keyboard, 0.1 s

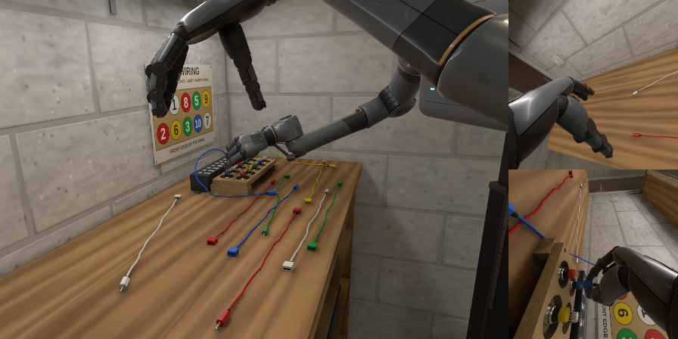R -85 281 1099, -74 61 28, -53 -27 -81, 4, tips 15 32 123, 25 60 125, 6 45 63, -14 43 57. L -55 36 452, 0 100 0, 99 0 15, 96, tips 17 13 122, 29 -106 123, 6 -107 125, -18 -107 121. Base. Camera 1226, -1 27 96, 100 2 0

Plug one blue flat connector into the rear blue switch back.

R> f1 k1 x4
